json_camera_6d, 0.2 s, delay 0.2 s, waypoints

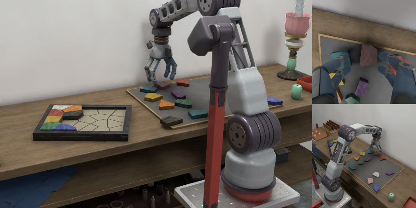R 20 -110 1754, -1 92 38, 77 -24 59, 69, tips 19 -43 145, 18 43 145, -18 43 145, -18 -43 145. Camera 620, 1 -93 -38
{"arm": {"position": [0.020, -0.110, 1.754], "rotation": [-0.635, -0.302, 0.711, 0.772, -0.238, 0.589], "gripper": 0.069, "thumb": [0.019, -0.043, 0.145], "index": [0.018, 0.043, 0.145], "middle": [-0.018, 0.043, 0.145], "ring": [-0.018, -0.043, 0.145]}}

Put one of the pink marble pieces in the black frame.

{"arm": {"position": [0.026, -0.110, 1.765], "rotation": [-0.610, -0.310, 0.730, 0.793, -0.228, 0.566], "gripper": 0.070, "thumb": [0.019, -0.043, 0.145], "index": [0.018, 0.042, 0.145], "middle": [-0.018, 0.043, 0.145], "ring": [-0.018, -0.043, 0.145]}}
